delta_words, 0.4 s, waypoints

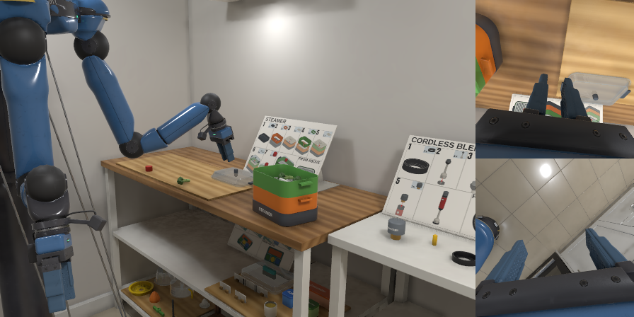R -336 446 740, 17 94 -30, 21 -33 -92, 94. L -37 367 1613, 28 95 17, -58 2 81, 24. Base. Camera 530, 0 22 97, 100 0 0

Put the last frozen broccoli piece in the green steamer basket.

R right 0 L left 101 down 41 away 94 tipaway 1 ccw 5 tipleft 2 close 1 B500500500
